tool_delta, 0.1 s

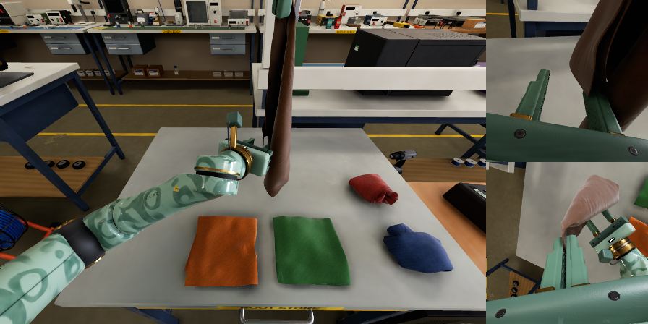R 59 18 367, 0 94 34, 47 30 -83, 2. L 44 303 389, 43 34 84, 89 1 -45, 40. Base. Head 0 43. Camera 1268, 0 68 73, 100 0 0

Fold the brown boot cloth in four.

R500500500500500500498 L509500497500500500500 B500500500
